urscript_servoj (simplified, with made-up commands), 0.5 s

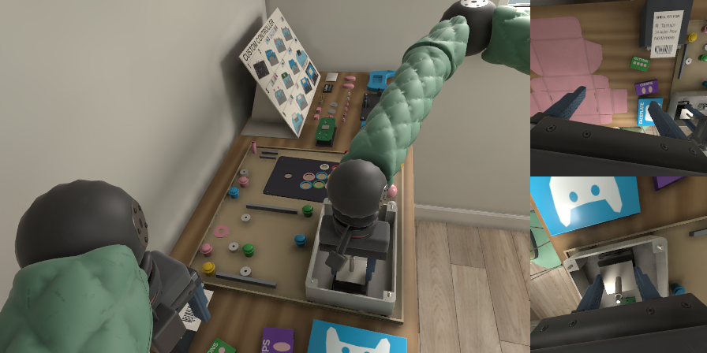R joints 94 23 -99 112 -89 82 -18, 643 72 859, 0 0 -100, 96 27 0, 52. L joints 106 62 -94 105 99 -98 43, 742 394 1043, 0 0 -100, 0 -100 0, 110. Torso joints 562. Base. Camera 514 461 1447, 46 -61 -65, -84 -52 -11
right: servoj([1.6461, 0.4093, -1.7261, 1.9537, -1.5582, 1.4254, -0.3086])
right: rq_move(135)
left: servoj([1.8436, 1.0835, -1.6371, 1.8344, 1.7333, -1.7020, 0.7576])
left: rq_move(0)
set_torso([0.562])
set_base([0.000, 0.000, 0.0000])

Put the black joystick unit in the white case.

right: servoj([1.6324, 0.4073, -1.7355, 1.9505, -1.5760, 1.4154, -0.3079])
right: rq_move(159)
